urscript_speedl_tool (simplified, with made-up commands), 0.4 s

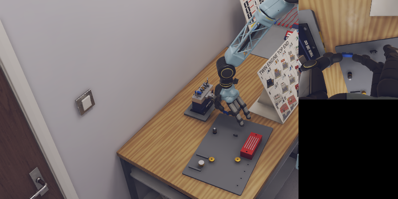R 198 1376 1450, 0 100 0, 73 0 -68, 26, tips 0 -28 158, 30 107 169, 0 21 161, -30 108 170. Camera 1424, -9 65 76, 99 14 0

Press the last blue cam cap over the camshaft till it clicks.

speedl(in_tool([0.005, -0.012, -0.096, 0.00, 0.02, 1.04]), a=5)
rq_move(237)
set_thumb([0.000, 0.000, 0.000])
set_index([0.000, -0.020, 0.012])
set_middle([0.000, -0.006, -0.003])
set_ring([0.000, -0.018, 0.012])
